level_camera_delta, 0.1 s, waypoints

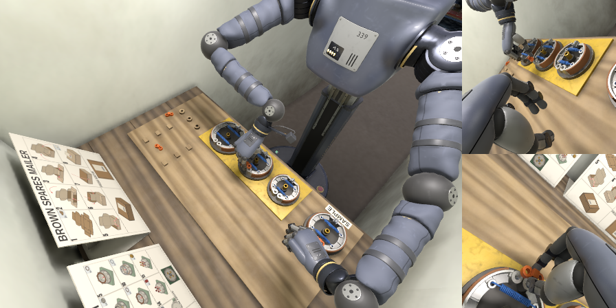R 83 707 429, 0 100 0, -75 0 -66, 2, tips 16 34 124, 16 57 126, 6 45 63, -10 43 56, -22 42 51. L 203 656 134, -17 97 17, 24 21 -95, 31, tips 15 -24 124, 24 -70 125, 7 -70 126, -10 -40 66, -22 -39 60. Base. Camera 800, 3 83 55, 100 -3 0

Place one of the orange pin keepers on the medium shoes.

R505510500500500500498t501510497i502491496m500500500r500500500l500500500 L499500501500500500499t500500500i500501500m500500500r500500499l500500500 B500500500
